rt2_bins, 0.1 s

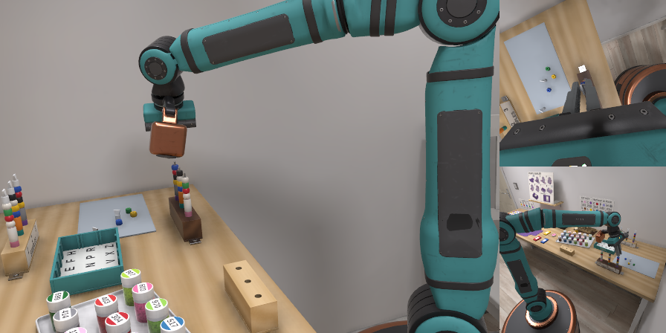R 335 -539 165, -16 -31 -94, -89 45 0, 11. Base. Camera 796 363 379, -58 -77 -25, -79 62 -6

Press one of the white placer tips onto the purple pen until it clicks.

0 128 128 128 128 128 128 255 128 128 128
